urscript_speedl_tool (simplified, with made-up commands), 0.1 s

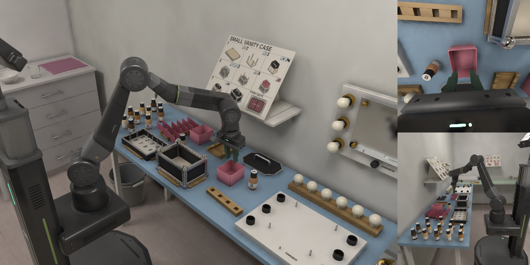R 137 801 1181, 10 99 10, -72 -1 70, 29. Base. Camera 908, 0 50 87, 100 0 0

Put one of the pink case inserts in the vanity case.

speedl(in_tool([0.006, 0.002, 0.045, 0.00, 0.00, 0.00]), a=5)
rq_move(188)
set_base([0.000, 0.000, 0.00])
